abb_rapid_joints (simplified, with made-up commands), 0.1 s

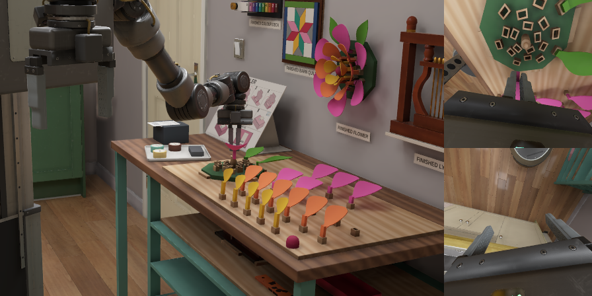R joints 124 36 -118 108 -75 24 159, 505 -278 1261, 0 0 -100, 0 100 0, 110. L joints 3 38 105 63 -15 -112 -138, 55 783 951, 14 -18 -97, 79 62 0, 9. Torso joints 927. Base. Camera 1203 -893 1432, -57 79 -23, 81 59 2
T_ROB_R: MoveAbsJ [124.0,35.6,-117.7,108.2,-75.1,23.7,159.0], v10, fine, tool0;
T_ROB_R: g_MoveTo 110.0;
T_ROB_L: MoveAbsJ [2.6,37.8,105.2,63.1,-15.1,-112.0,-138.2], v10, fine, tool0;
T_ROB_L: g_MoveTo 9.3;
Set_torso [927.3];
Set_base [0.0,0.0,0.0];

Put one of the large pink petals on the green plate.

T_ROB_R: MoveAbsJ [124.0,35.6,-117.7,108.1,-75.1,23.7,159.0], v10, fine, tool0;
T_ROB_L: MoveAbsJ [1.2,37.5,104.7,60.1,-17.3,-108.7,-140.7], v150, fine, tool0;
T_ROB_L: g_MoveTo 8.8;
